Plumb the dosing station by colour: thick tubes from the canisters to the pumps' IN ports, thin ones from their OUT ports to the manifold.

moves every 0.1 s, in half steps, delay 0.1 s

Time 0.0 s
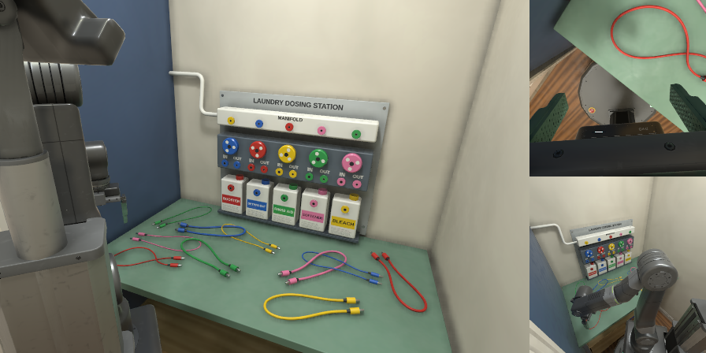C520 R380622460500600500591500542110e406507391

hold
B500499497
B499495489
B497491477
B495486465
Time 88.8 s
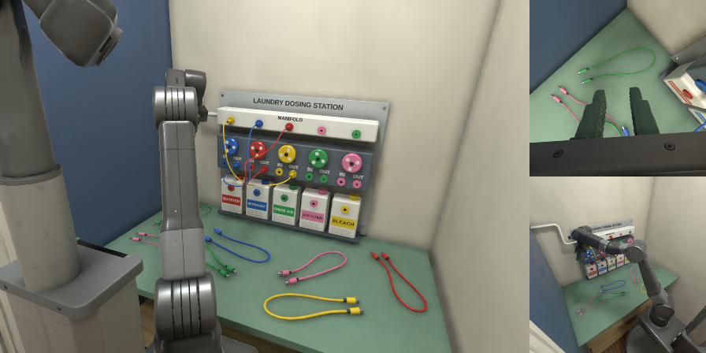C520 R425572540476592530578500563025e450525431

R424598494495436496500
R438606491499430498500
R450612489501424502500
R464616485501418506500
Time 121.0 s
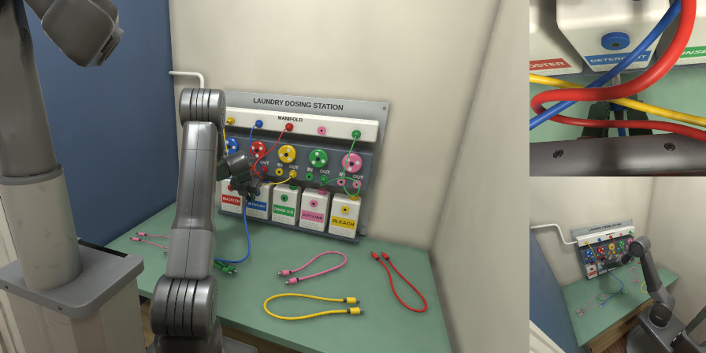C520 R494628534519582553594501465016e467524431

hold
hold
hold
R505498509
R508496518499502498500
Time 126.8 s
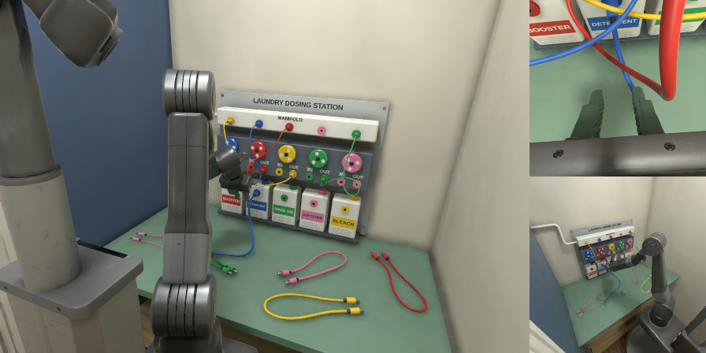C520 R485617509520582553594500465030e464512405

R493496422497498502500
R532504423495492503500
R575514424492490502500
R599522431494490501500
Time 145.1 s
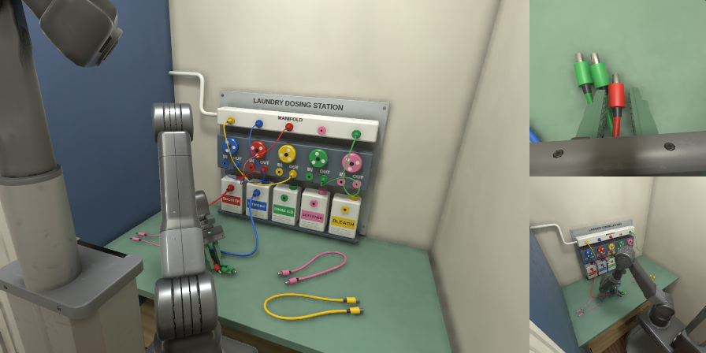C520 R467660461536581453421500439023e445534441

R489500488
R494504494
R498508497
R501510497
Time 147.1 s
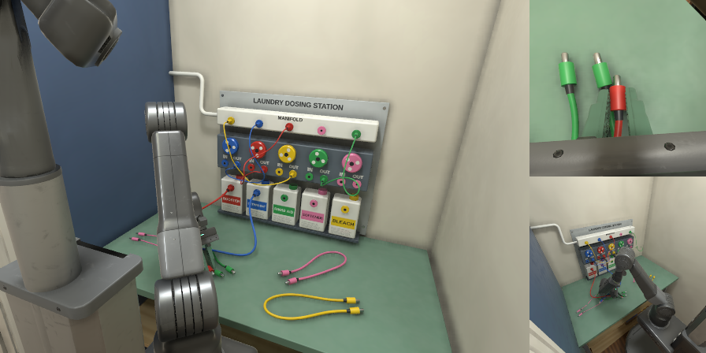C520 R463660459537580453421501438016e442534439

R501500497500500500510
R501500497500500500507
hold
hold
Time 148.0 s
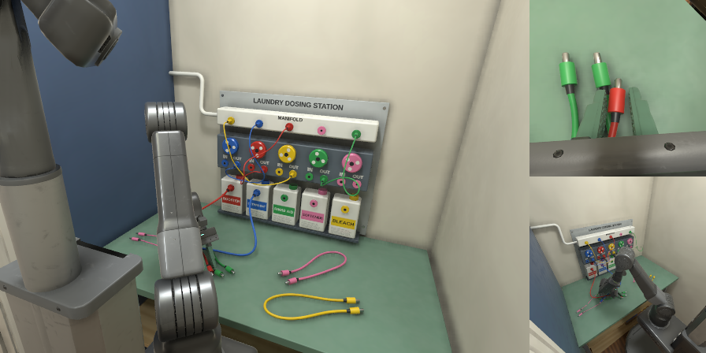C520 R463660459537580453421501438023e442534439

R503516496507500508500
R503512496
R503512498502500503500
hold
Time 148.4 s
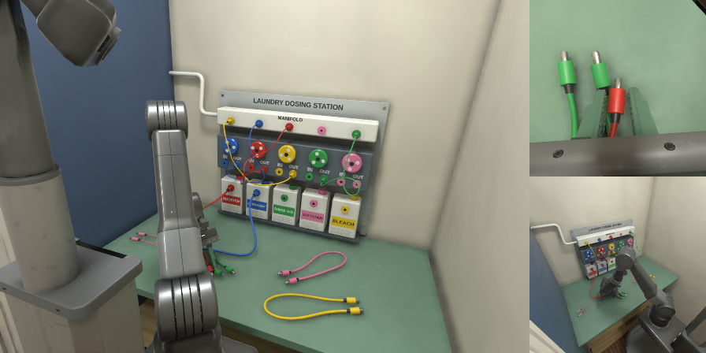C520 R463661459535583456421501438023e443533439

hold
R501508502502502503500
R501506506503502505500
R502508508503502505500
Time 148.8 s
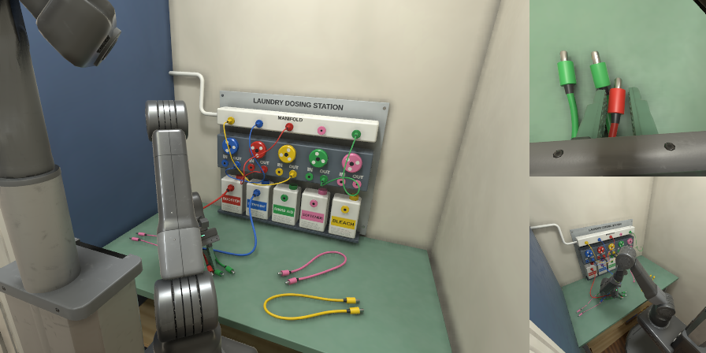C520 R463661459534583456421500439022e443533438

hold
hold
R499506503
hold
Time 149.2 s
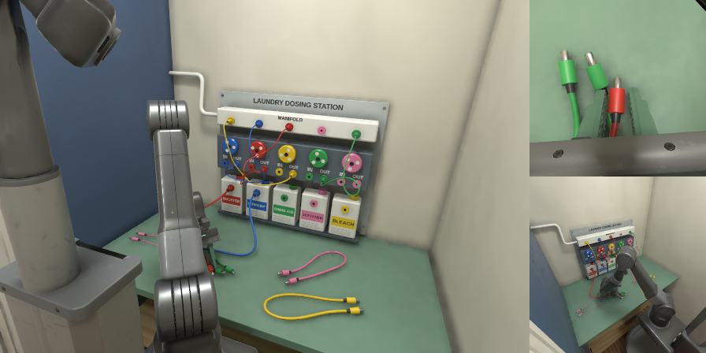C520 R463661459533584456420500440023e444533438

R500506504
R501506506501498502477
hold
hold
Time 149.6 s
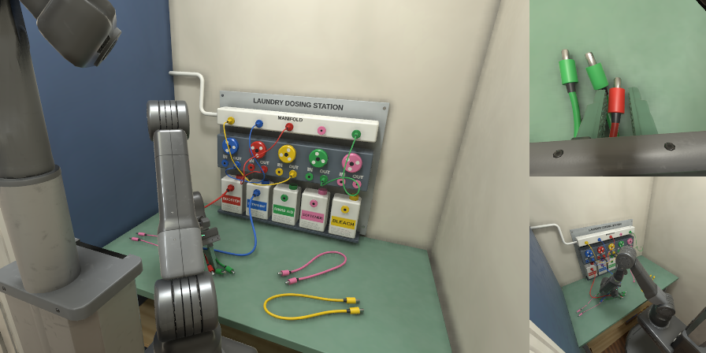C520 R464661459533583456421499439022e443533439

hold
hold
hold
hold
hold
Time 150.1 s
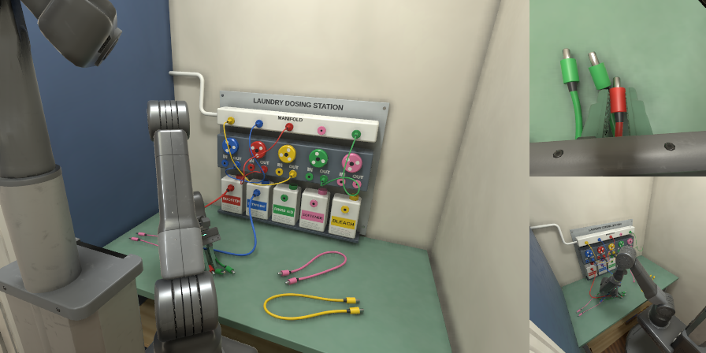C520 R464661460533583456421500439016e444533439

R499484503
R500456504501496502500
R503424510500480500500
R507402521499460498500
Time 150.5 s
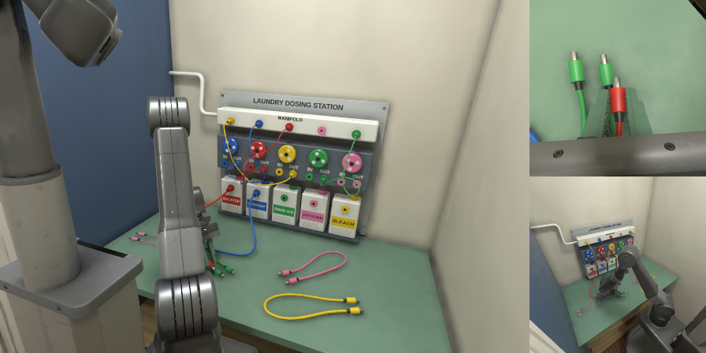C520 R464652462536584459425499434016e445528432

R512396534499438498500
R515398544499422498500
R516404549500416496500
R516408549500416496500
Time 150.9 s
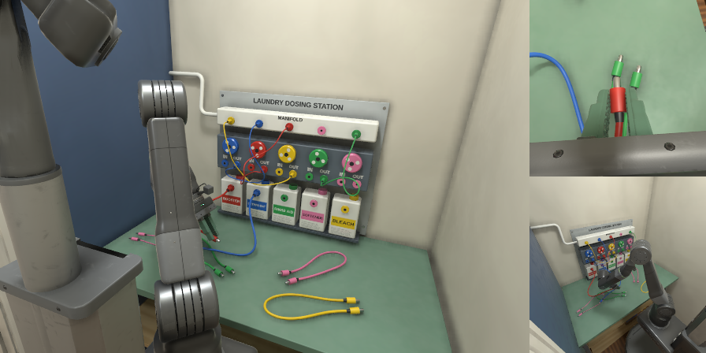C520 R467630471553583483470500405016e448518416

R514412550501416497500
R514416550501416497500
R512416551502416495500
R511418549502416495500
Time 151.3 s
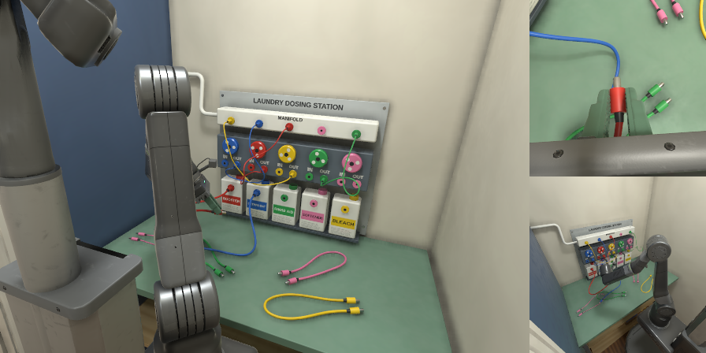C520 R469611482555581519532500405016e455511399

R510418551504416495500
R511422553506416494500
R513428557508418493500
R518440565510426494500
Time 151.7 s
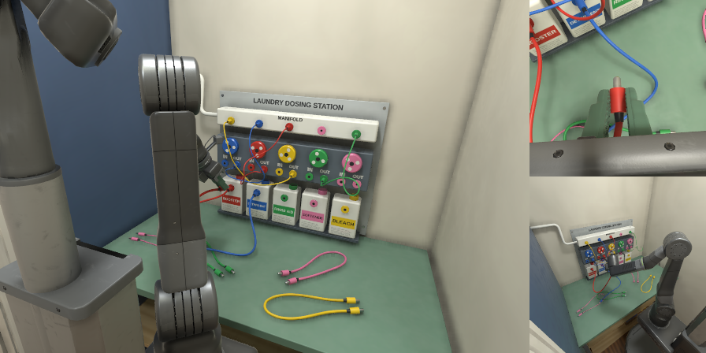C520 R472594494536578551582500442016e463508384

R526470584509450495500
R533502601505474497500
R538526609502490499500
R541534607
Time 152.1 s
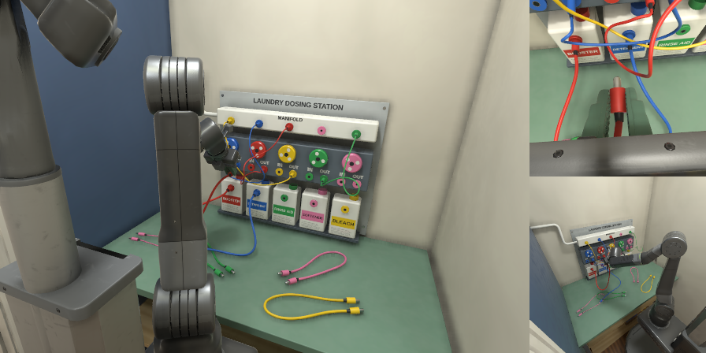C520 R478592514524574562594499465016e463509395

R538536602
R536534594
R528524571
R519512547
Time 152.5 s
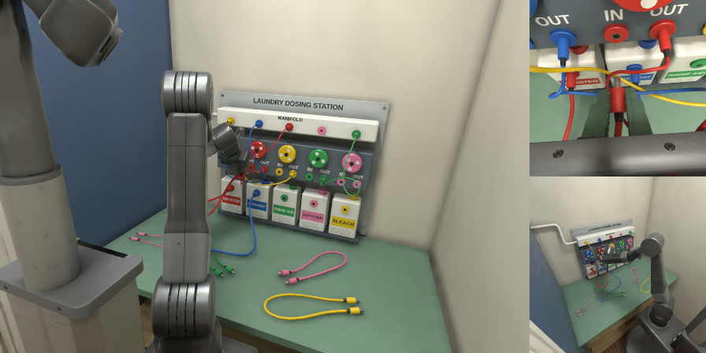C520 R486599535524574562594499465016e464516415

R509504520
R503502505
hold
hold
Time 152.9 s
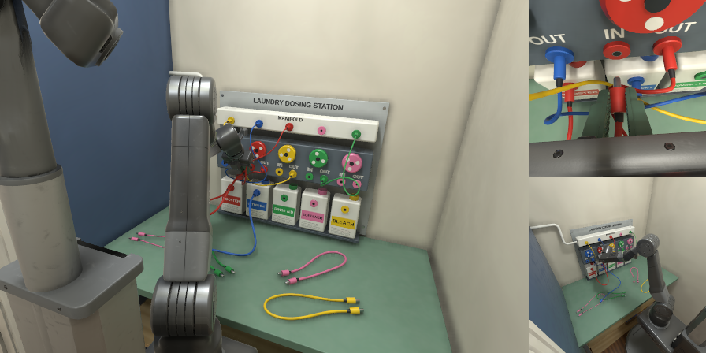C520 R487600538524574562594500465016e464517418

hold
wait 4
R504494507
R509490516
R512490518499498503500
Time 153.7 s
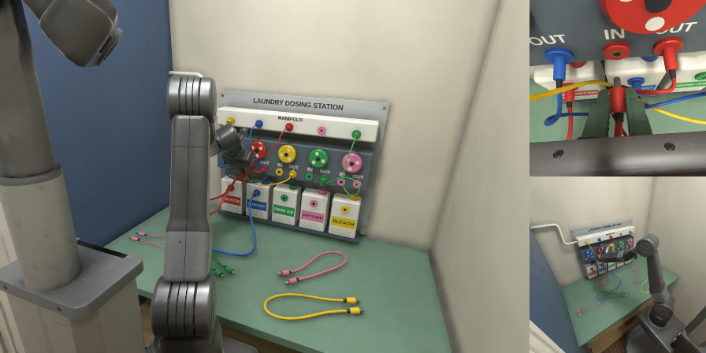C520 R488599539524574562594500465016e464518420

R512492518
R509496516
R507498512
R506496510
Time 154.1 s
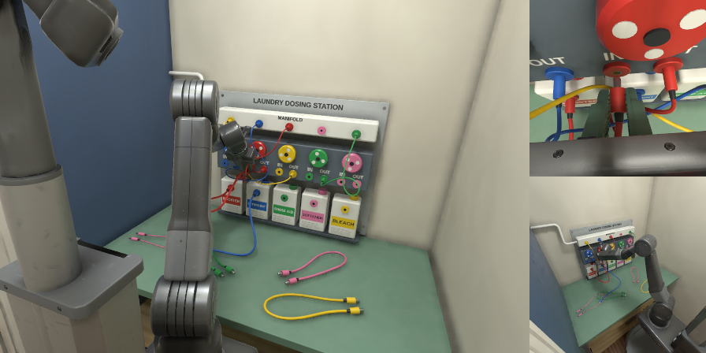C520 R490598543523575562594500465016e465519423

R506496510502500499500
hold
hold
hold
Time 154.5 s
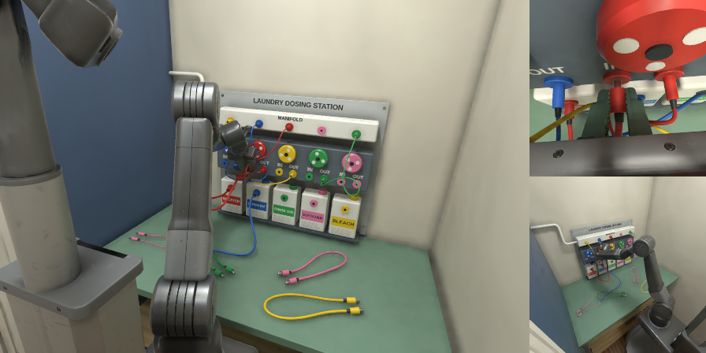C520 R491598545523575562594500465016e465520424

R504500511
R507500521503500498500
R511500528
R511500533506500499500
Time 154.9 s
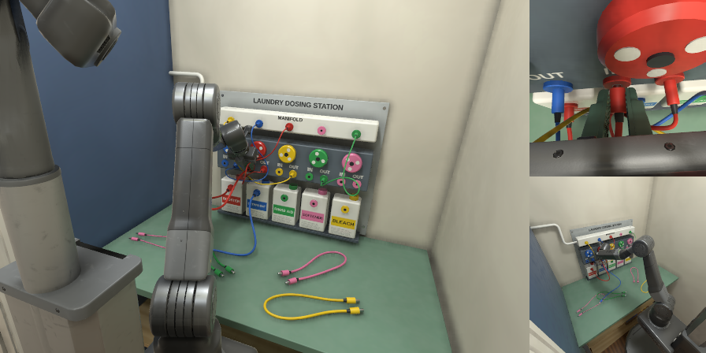C520 R491598547524575562594500465016e465521426

R510502531
R508500523
R504500511504498500500
R500500500
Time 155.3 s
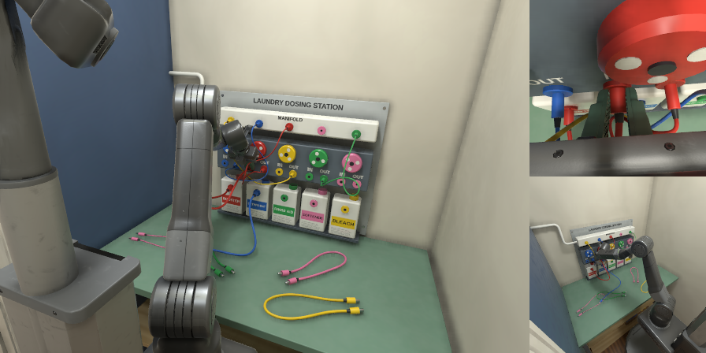C520 R491598547523575562594500465016e465522427

R498500497
R499500498502500499500
hold
hold
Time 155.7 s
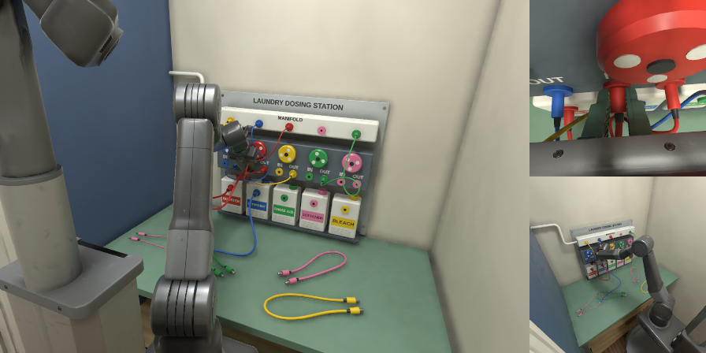C520 R491598547524574563594500465016e465521426

R499500498
R497498495498500501500
R498498492
R496498489498500501514
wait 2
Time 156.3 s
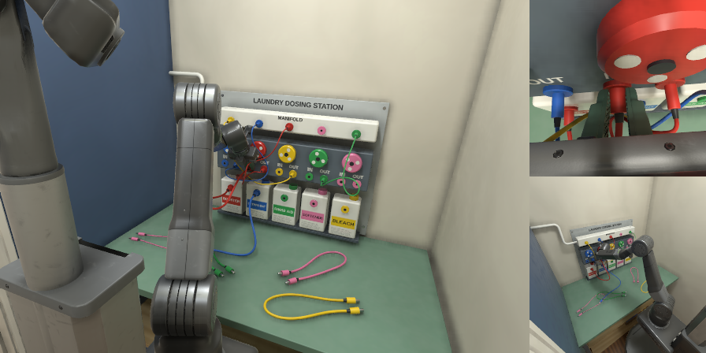C520 R491598547524574563594500465016e465521425

hold
hold
hold
hold
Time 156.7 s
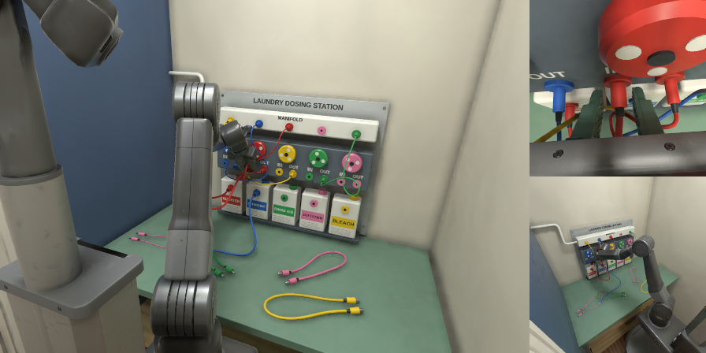C520 R491598546523575562594500465030e465520425

hold
hold
hold
R494482481
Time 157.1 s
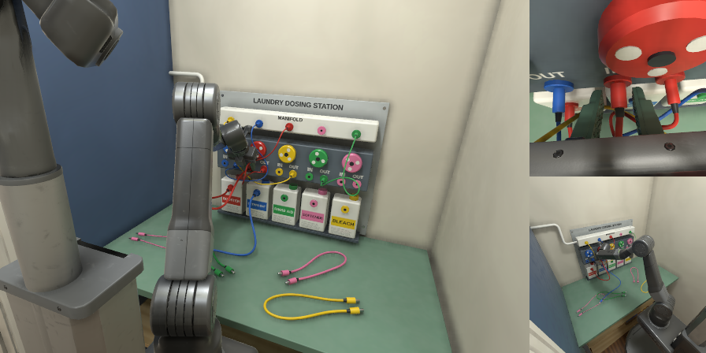C520 R491598546523575562594500465030e465521425

R488464461500500500496
R482454446
R479456438
R478458435
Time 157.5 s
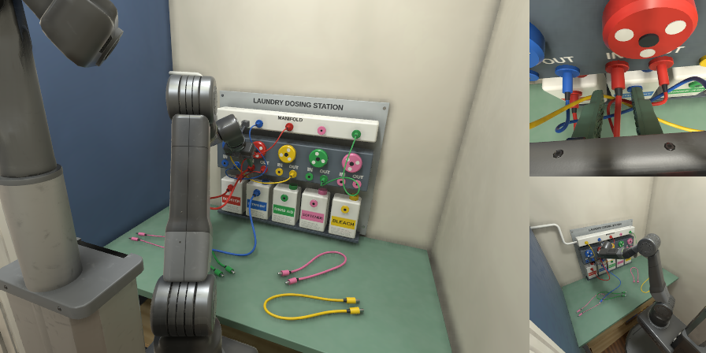C520 R487590536523575562594500465026e464515413

R477460433
R477460433
R474460432
R476460431
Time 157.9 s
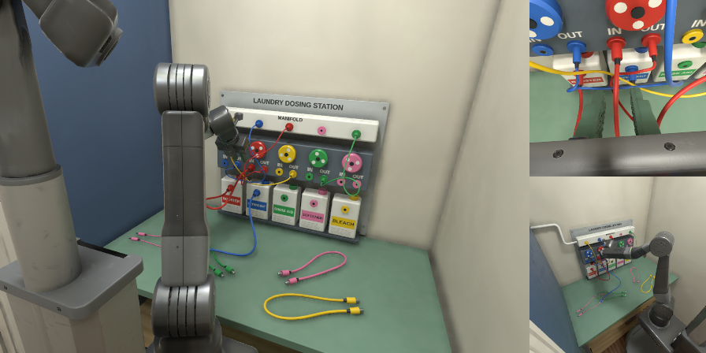C520 R482581522523575562594500465026e464510398

R477460433
R477460433
R474462432500498500500
R470474434498492501500
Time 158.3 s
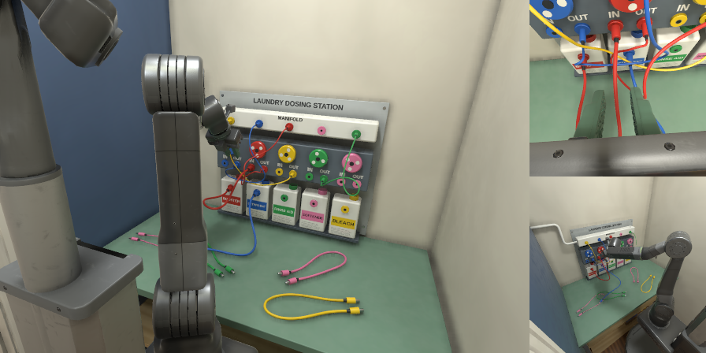C520 R476573507523574563594500465026e465507381

R465494437497480502500
R454532446492460502500
R442568452489442501500
R437588461489436501500
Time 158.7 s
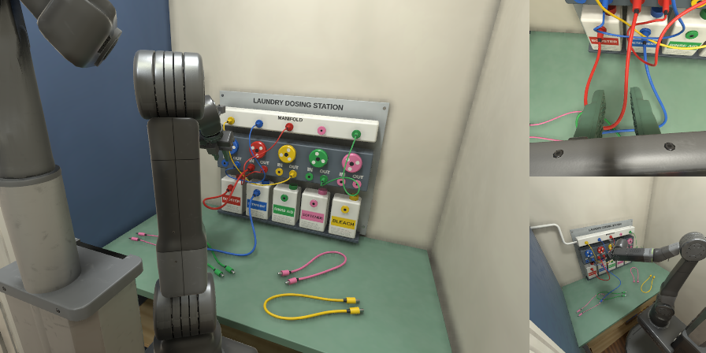C520 R466579495505578563600500493026e467507370

R439594468489436501500
R442596470490436499500
R442596470492436498500
R442596470494436497500
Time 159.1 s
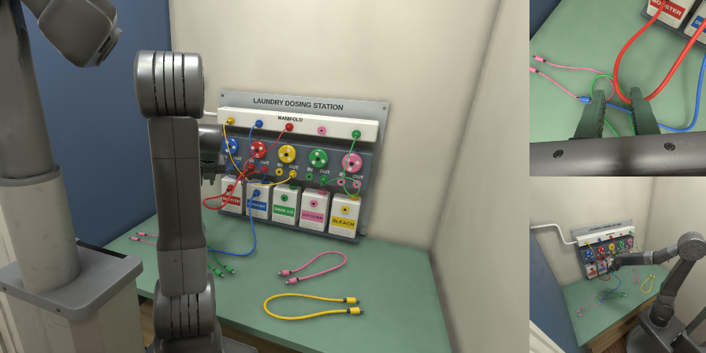C520 R453600488477582553592500540026e466507376

R442596470494434497500
R442598470494432497500
R442602470496428497500
R441606468499426498500
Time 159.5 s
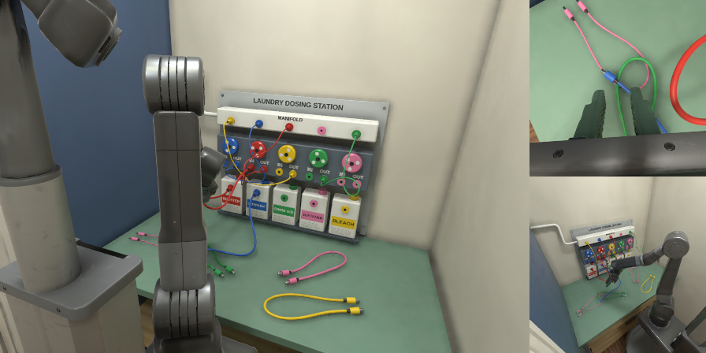C520 R440622482457584532561500579026e463509393

R444608469500424500500
R447610475501422502500
R455606489502426503500
R481582527500444504500
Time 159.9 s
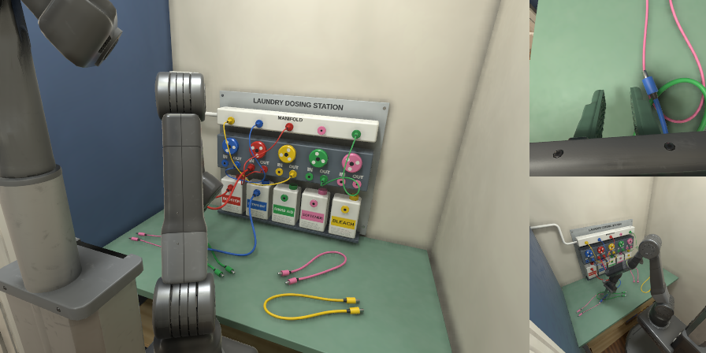C520 R428646477446584505509500600026e458519421

R507554562499466503500
R520528565500486500500
R519510547
R513500523
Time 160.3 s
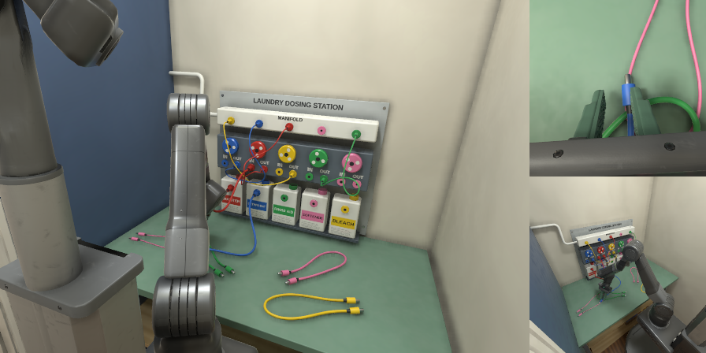C520 R430654489445583496493501600026e458529437

hold
hold
hold
R493506499501500497504
R487514501502500495500
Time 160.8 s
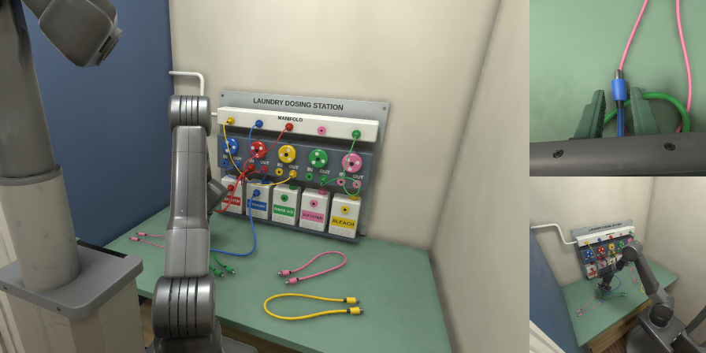C520 R431654490445584496494500600026e458529437

R486522499502500495500
R491528496
R496524497
R497516499500500500470
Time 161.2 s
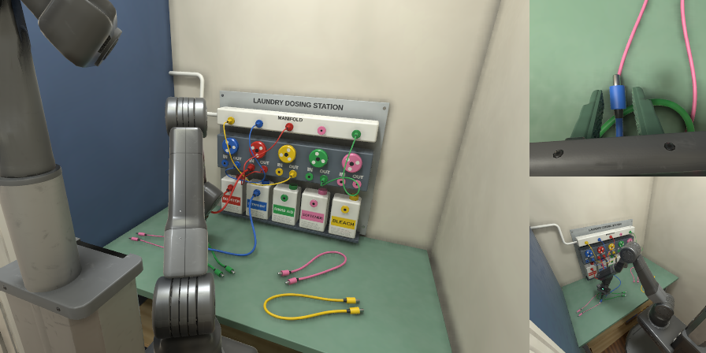C520 R428660490448586497494499600030e455531440

hold
hold
R501498497
hold
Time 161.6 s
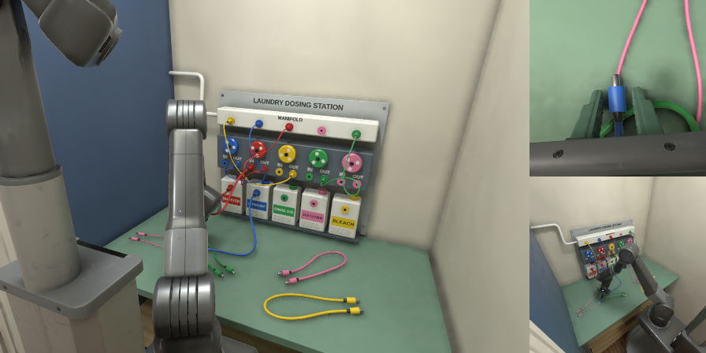C520 R428661491448586497494499600020e455532441

hold
hold
hold
R501476497
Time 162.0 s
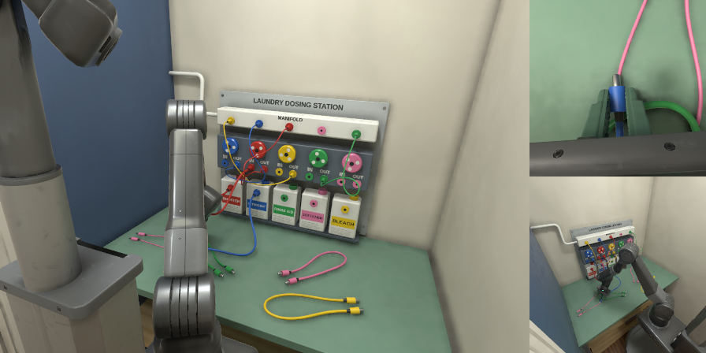C520 R428661491448586498494499600016e455532441

R499454494
R492456473
R484466451498504501500
R481454453498526497500
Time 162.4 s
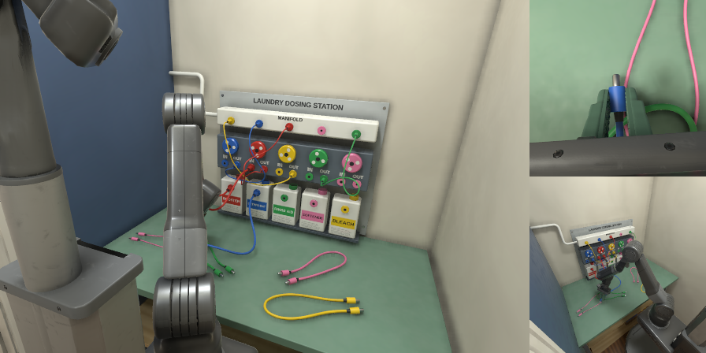C520 R426653485448586498495499600016e455526432

R484436468499550494500
R494424490499564494500
R506422515498568497500
R513424532499568498500
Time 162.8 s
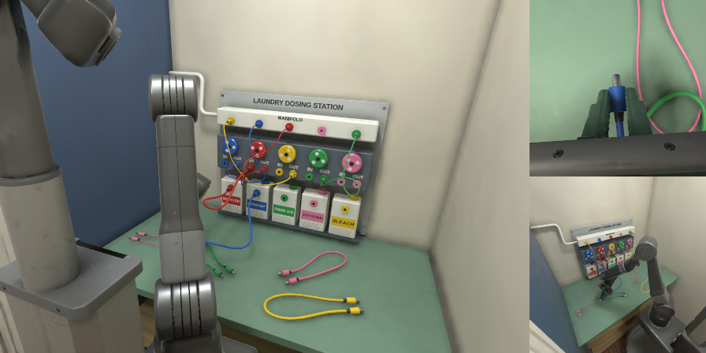C520 R424638483456588518538500592016e455515412

R517428539499566498500
R522430543500562500500
R524430548501562502500
R527432549504560503500
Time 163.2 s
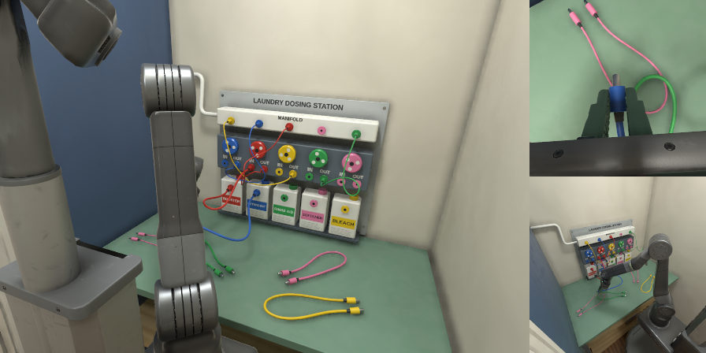C520 R429622493469588536576500565016e456511400

R530434550504560503500
R531434552504560503500
R532432553505562502500
R538430557507566501500
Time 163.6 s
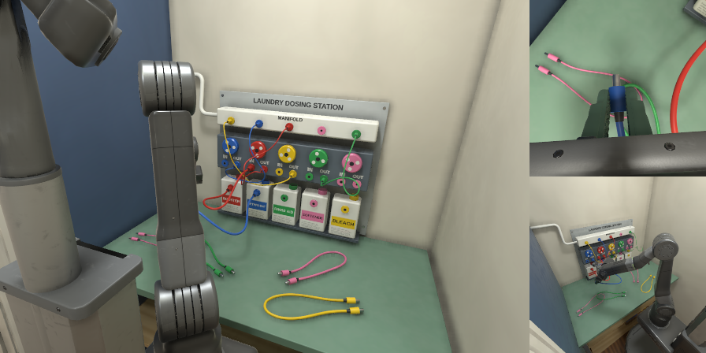C520 R435608504487586549597500525016e457510397

R546432559507570501500
R554436568509572500500
R560446579511570499500
R556478593506546499500
